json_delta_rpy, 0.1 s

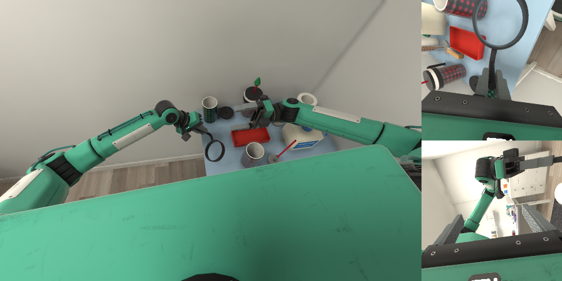R 432 -166 320, 0 100 0, 0 0 -100, 110. L 496 -52 169, -1 -60 -80, 0 80 -60, 12. Base. Camera 118 -13 801, 45 -9 -89, -19 -98 0

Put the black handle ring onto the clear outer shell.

{"left": {"position": {"x": 2.4, "y": 8.0, "z": 18.3}, "rotation": {"roll": -7.3, "pitch": -0.3, "yaw": 0.0}, "grip": 0.00}}
